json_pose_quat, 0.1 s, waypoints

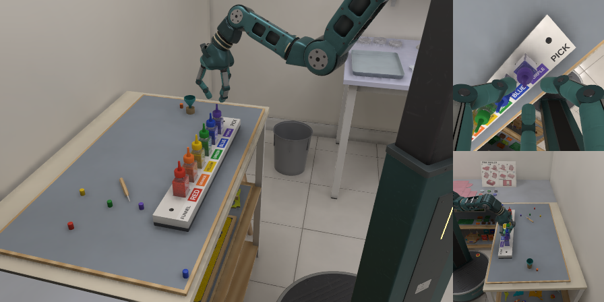R 482 251 172, 0 0 -100, -47 -88 0, 34, tips 0 -26 152, 22 13 153, -22 13 153. Base. Camera -580 732 706, 76 -36 -54, -43 -90 -1
{"arm": {"position": [0.482, 0.251, 0.172], "rotation": [0.000, -0.971, 0.241, 0.000], "gripper": 0.034, "thumb": [0.000, -0.026, 0.152], "index": [0.022, 0.013, 0.153], "middle": [-0.022, 0.013, 0.153]}, "base": [0.000, 0.000, 0.000]}

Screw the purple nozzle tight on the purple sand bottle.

{"arm": {"position": [0.480, 0.256, 0.157], "rotation": [-0.039, -0.995, 0.095, 0.004], "thumb": [0.000, -0.025, 0.153], "index": [0.023, 0.013, 0.153]}}
